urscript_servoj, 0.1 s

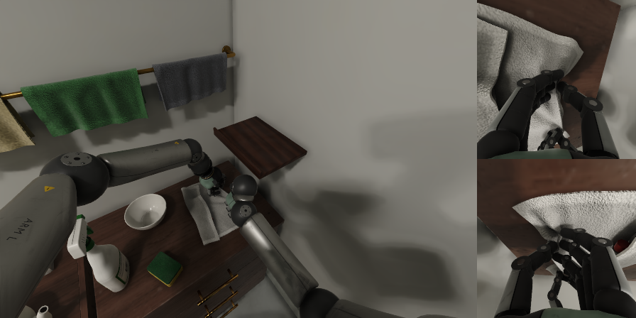R joints 17 -2 -30 94 39 -88 -126, 594 -68 35, 37 6 -93, -43 89 -11, 1, tips 0 -7 145, 23 15 144, 0 11 149, -23 -2 145. L joints 84 7 -114 57 -44 1 -97, 704 -1 40, 30 -24 -92, 41 -84 35, 2, tips 0 10 146, 23 2 145, 0 -9 148, -23 -16 145. Torso joints 773. Base. Head -8 42. Camera 139 -11 706, 73 -10 -67, -14 -99 0
servoj([0.2901, -0.0324, -0.5183, 1.6430, 0.6879, -1.5432, -2.2059]) # right
rq_move(254) # right
set_thumb([0.000, -0.007, 0.145]) # right
set_index([0.023, 0.015, 0.144]) # right
set_middle([0.000, 0.011, 0.149]) # right
set_ring([-0.023, -0.002, 0.145]) # right
servoj([1.4638, 0.1223, -1.9827, 1.0026, -0.7710, 0.0193, -1.6993]) # left
rq_move(252) # left
set_thumb([0.000, 0.010, 0.146]) # left
set_index([0.023, 0.002, 0.145]) # left
set_middle([0.000, -0.009, 0.148]) # left
set_ring([-0.023, -0.016, 0.145]) # left
set_torso([0.773])
set_base([0.000, 0.000, 0.0000])
set_head([-0.1396, 0.7319])

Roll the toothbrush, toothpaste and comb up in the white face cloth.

servoj([0.2677, -0.0361, -0.5028, 1.6611, 0.7614, -1.4841, -2.3032]) # right
rq_move(255) # right
set_thumb([0.000, 0.008, 0.138]) # right
set_index([0.023, 0.015, 0.145]) # right
set_middle([0.000, -0.004, 0.143]) # right
set_ring([-0.023, -0.006, 0.143]) # right
servoj([1.4491, 0.1423, -1.9689, 1.0161, -0.7212, 0.0120, -1.7061]) # left
rq_move(255) # left
set_thumb([0.000, 0.000, 0.142]) # left
set_middle([0.000, 0.001, 0.145]) # left
set_base([0.000, 0.000, 0.0003])
